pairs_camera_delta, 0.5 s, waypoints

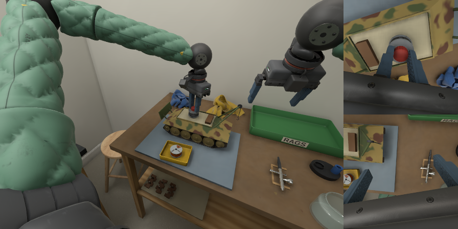R 302 -44 446, 6 59 80, 99 9 -14, 110. L 97 -31 640, 0 83 56, -57 -46 68, 25. Camera 476, 0 -83 -56

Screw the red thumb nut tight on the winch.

R: position x=+0 y=+0 z=+0 | L: position x=+1 y=+0 z=-1 rotation rx=+0.0 ry=+52.5 rz=+35.2 grip=-25
